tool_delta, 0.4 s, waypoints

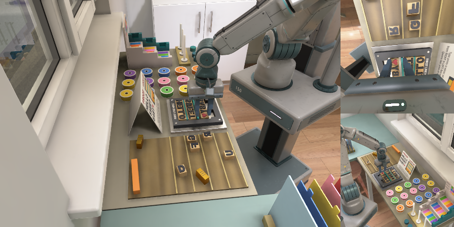R 103 580 680, 0 100 0, -100 0 -10, 31. Base. Camera 633, -1 65 76, 100 2 0

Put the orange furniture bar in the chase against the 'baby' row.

R557564493497500498494 B500500500
